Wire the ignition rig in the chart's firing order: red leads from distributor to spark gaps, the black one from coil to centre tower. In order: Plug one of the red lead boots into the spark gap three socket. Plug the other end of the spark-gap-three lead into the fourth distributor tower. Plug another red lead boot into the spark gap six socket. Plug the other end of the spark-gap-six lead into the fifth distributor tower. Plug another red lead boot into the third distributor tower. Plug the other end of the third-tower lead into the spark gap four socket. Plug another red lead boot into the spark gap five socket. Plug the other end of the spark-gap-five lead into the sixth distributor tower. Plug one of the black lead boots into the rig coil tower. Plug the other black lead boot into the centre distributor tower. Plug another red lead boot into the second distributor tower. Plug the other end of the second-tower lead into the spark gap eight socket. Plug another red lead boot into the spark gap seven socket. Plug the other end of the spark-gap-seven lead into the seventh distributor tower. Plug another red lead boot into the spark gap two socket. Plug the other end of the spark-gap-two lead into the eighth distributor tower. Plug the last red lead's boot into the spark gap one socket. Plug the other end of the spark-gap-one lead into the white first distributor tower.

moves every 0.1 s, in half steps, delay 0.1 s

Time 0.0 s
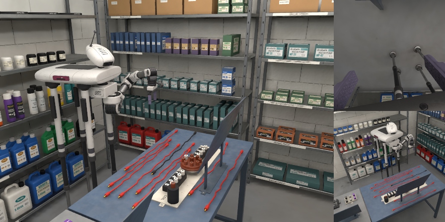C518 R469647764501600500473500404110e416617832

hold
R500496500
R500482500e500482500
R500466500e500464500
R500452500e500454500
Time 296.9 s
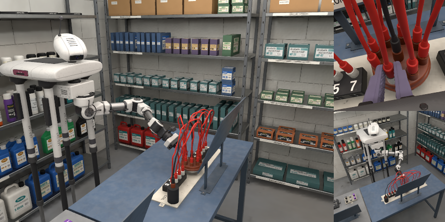C518 R526681613575554462454501411015e443639717

hold
R498496502
R498498502498500498512
hold
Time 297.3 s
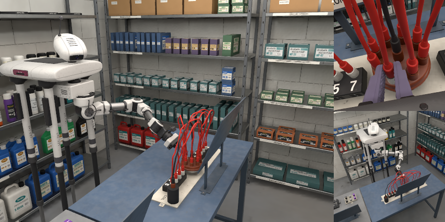C518 R526681613575553461454500411015e443639717

hold
hold
R498498500
R486488506
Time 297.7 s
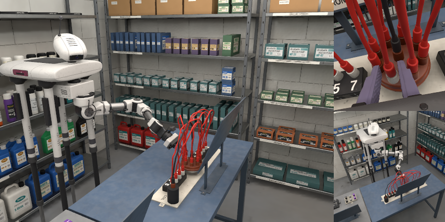C518 R526680613575553461454500411027e443640718

R472476516502500500505
R452468526e478476534
R438466534e468474546
R428468538e460480552
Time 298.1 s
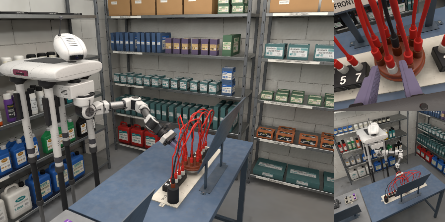C518 R518675617575553462454501411032e440637722

R422470541e454482554
R422472541e452480552
R426474540e452480548
R436478534e456482538
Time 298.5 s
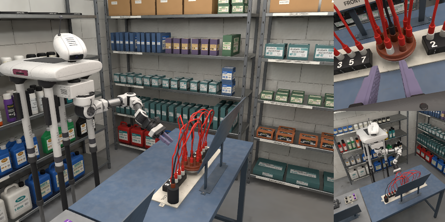C518 R501668626576553462454501411032e430632733

R450482526e464486530
R472490514e480492516
hold
R500500500
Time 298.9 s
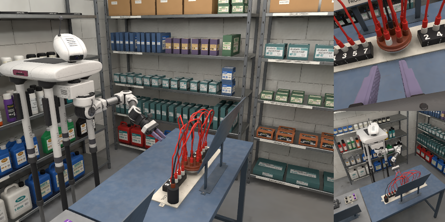C518 R492665630576553462454501411032e423630739

hold
hold
hold
hold
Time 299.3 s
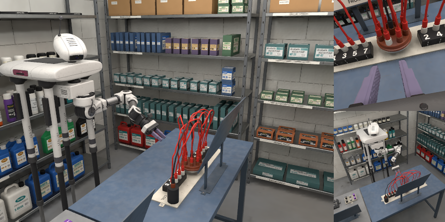C518 R493665630575553462454501411032e423629739

hold
hold
hold
hold
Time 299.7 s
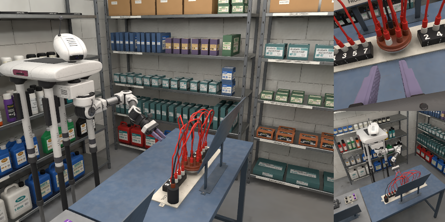C518 R493665630575553462454501411032e423629739

done
